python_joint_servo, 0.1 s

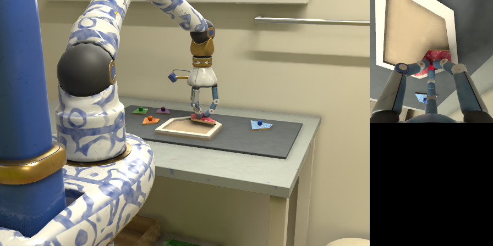R joints -17 51 -33 85 31 55 -21, 588 -39 828, -2 0 -100, 100 -8 -2, 9, tips 0 -13 146, 10 6 146, -11 6 146. Torso joints 500. Base. Camera -669 -524 1240, 87 38 -31, 39 -92 -1
arm.servo_j([-0.297, 0.890, -0.575, 1.486, 0.543, 0.953, -0.359])
arm.gripper.move(0.009)
arm.move_thumb(0.000, -0.013, 0.146)
arm.move_index(0.010, 0.006, 0.146)
arm.move_middle(-0.011, 0.006, 0.146)
torso.move(0.500)
base.move(0.000, 0.000, 0.000)

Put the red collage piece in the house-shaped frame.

arm.servo_j([-0.293, 0.900, -0.569, 1.489, 0.548, 0.938, -0.361])
arm.gripper.move(0.000)
arm.move_thumb(0.000, 0.001, 0.138)
arm.move_index(-0.007, -0.004, 0.134)
arm.move_middle(0.007, -0.005, 0.134)
